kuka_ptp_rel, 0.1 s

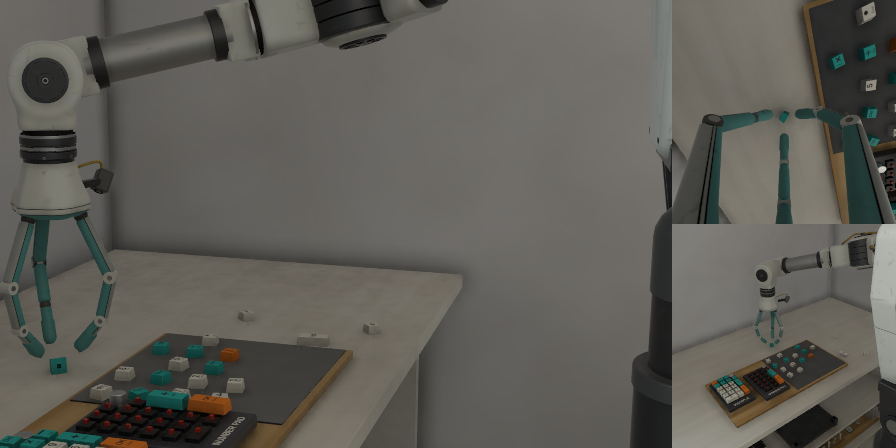R joints 73 26 -86 51 -101 77 76, 671 -162 37, 1 0 -100, -65 76 -1, 39, tips 0 -26 199, 23 13 199, -22 13 199. Torso joints 395. Base. Camera 138 891 399, 20 -96 -20, -98 -20 1

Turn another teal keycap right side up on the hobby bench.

PTP_REL {A1 -0.21, A2 -0.16, A3 0.05, A4 -0.86, A5 0.03, A6 -0.29, A7 -0.69}
GRIP(31.6)
